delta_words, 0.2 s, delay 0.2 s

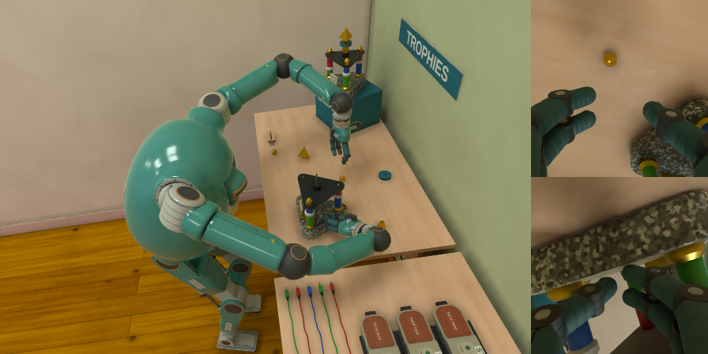R 117 997 868, -50 41 76, -87 -25 -43, 4, tips 0 -11 146, 12 10 147, -12 10 147. L 185 908 1099, 0 100 0, 28 0 -96, 40, tips 0 29 146, 12 -28 146, -12 -28 146. Base. Camera 1056, -8 66 74, 99 11 0

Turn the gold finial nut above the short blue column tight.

R right 0 open 1t500500500i500500500m500500499 L right 13 down 80 away 23 ccw 21 open 1t500500500i500500500m500500500 B500500500
